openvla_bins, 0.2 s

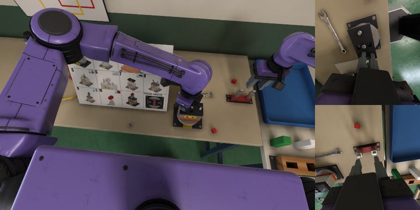R 403 -82 637, 0 41 91, 99 9 -4, 38. L 106 4 616, 0 41 91, -51 78 -35, 12. Base. Head 6 66. Camera 679, 0 -41 -91

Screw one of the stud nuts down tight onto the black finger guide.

128 128 128 128 128 128 104 128 128 128 128 161 202 0 128 128 128 128 128
